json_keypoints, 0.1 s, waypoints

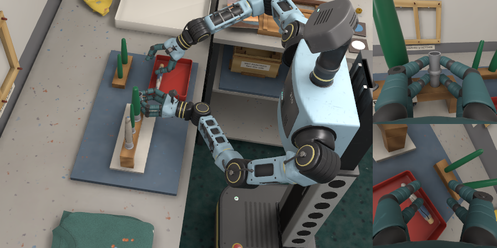R 545 -336 127, 69 16 -71, 64 -59 49, 45, tips 19 -31 131, 19 31 131, -19 31 131, -19 -30 131. L 580 -150 135, 98 -20 1, -20 -98 -2, 12, tips 19 14 130, 19 -15 131, -19 -14 131, -19 14 131. Base. Camera 468 910 1469, -3 -59 -81, -100 -4 7
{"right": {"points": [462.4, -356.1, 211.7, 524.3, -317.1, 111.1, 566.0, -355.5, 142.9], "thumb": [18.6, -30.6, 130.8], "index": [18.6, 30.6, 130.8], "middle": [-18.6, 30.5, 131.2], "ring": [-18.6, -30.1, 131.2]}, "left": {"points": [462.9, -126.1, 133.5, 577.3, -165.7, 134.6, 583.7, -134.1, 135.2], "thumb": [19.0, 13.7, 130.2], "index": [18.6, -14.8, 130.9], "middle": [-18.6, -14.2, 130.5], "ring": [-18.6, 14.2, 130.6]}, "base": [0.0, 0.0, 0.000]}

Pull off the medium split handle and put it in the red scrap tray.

{"right": {"points": [461.4, -347.1, 184.7, 553.3, -300.5, 115.0, 578.1, -354.7, 142.2], "thumb": [18.6, -31.5, 130.6], "index": [18.6, 30.5, 130.9], "middle": [-18.6, 32.0, 131.0], "ring": [-18.6, -30.5, 131.3]}, "left": {"points": [463.0, -126.2, 134.3, 578.6, -159.8, 135.5, 582.6, -140.2, 135.9], "thumb": [19.0, -18.5, 110.9], "index": [18.6, 32.0, 87.0], "middle": [-18.6, 31.5, 89.7], "ring": [-18.6, -32.0, 91.1]}, "base": [0.1, 0.2, 0.000]}
